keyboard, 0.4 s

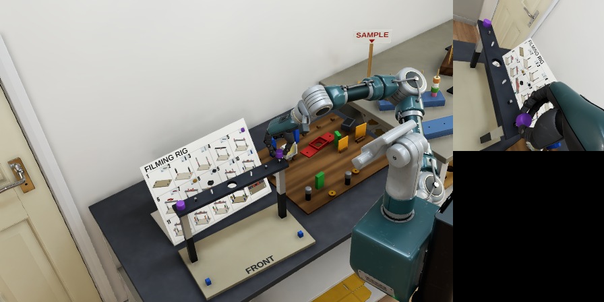R 57 1006 1188, -5 100 1, -96 -5 29, 17, tips 14 30 124, 25 61 125, 7 63 126, -10 43 56, -22 42 51. Base. Camera 2085, -7 64 77, 99 11 0

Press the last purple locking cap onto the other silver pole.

> f3 w1 k1 l1 x15
